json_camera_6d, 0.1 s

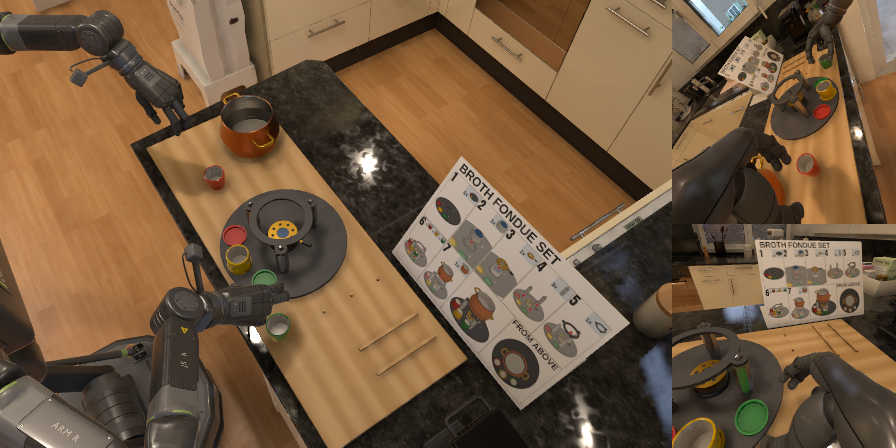R -155 131 1078, 1 -3 100, 100 2 -1, 65, tips 15 7 124, 24 87 126, 6 87 126, -10 40 66, -21 40 60. L -373 -222 1191, 4 55 83, -89 -36 29, 46, tips 15 -16 124, 24 -78 126, 7 -77 125, -10 -40 66, -22 -39 59. Base. Camera 1074, 0 -54 -84
{"right": {"position": [-0.155, 0.131, 1.078], "rotation": [0.016, -0.999, -0.029, 1.000, 0.017, -0.008], "gripper": 0.065, "thumb": [0.015, 0.007, 0.124], "index": [0.024, 0.087, 0.126], "middle": [0.006, 0.087, 0.126], "ring": [-0.010, 0.040, 0.066], "little": [-0.021, 0.040, 0.060]}, "left": {"position": [-0.373, -0.222, 1.191], "rotation": [-0.461, 0.752, -0.471, -0.886, -0.364, 0.286], "gripper": 0.046, "thumb": [0.015, -0.016, 0.124], "index": [0.024, -0.078, 0.126], "middle": [0.007, -0.077, 0.125], "ring": [-0.010, -0.040, 0.066], "little": [-0.022, -0.039, 0.059]}, "base": [0.000, 0.000, 0.000]}

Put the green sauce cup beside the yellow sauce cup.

{"right": {"position": [-0.130, 0.168, 1.057], "rotation": [-0.026, -0.999, -0.038, 0.999, -0.027, 0.021], "gripper": 0.066, "thumb": [0.015, 0.006, 0.124], "index": [0.024, 0.088, 0.126], "middle": [0.006, 0.087, 0.126], "ring": [-0.010, 0.040, 0.066], "little": [-0.022, 0.040, 0.059]}, "left": {"position": [-0.373, -0.222, 1.191], "rotation": [-0.461, 0.752, -0.471, -0.886, -0.364, 0.287], "gripper": 0.046, "thumb": [0.015, -0.016, 0.124], "index": [0.024, -0.078, 0.126], "middle": [0.007, -0.077, 0.125], "ring": [-0.010, -0.040, 0.066], "little": [-0.021, -0.039, 0.059]}, "base": [0.000, 0.000, 0.000]}
